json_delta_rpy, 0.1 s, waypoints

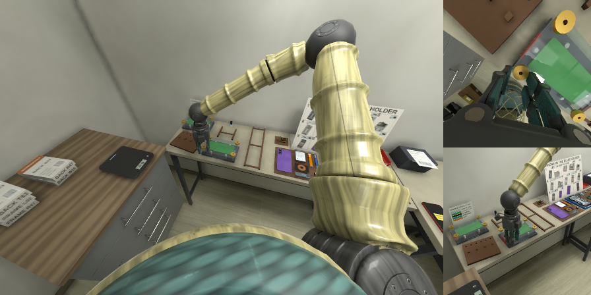R 694 -116 70, 0 -1 -100, -25 -97 1, 31. Base. Head -19 46. Camera 127 -27 663, 66 -23 -72, -33 -95 0

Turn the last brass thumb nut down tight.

{"arm": {"position": {"x": 1.5, "y": -3.7, "z": 0.7}, "rotation": {"roll": 0.2, "pitch": 0.2, "yaw": -0.5}}, "base": {"forward": -0.2, "left": 0.0, "turn_left": -0.1}, "head": {"pan": 0.1, "tilt": 0.0}}
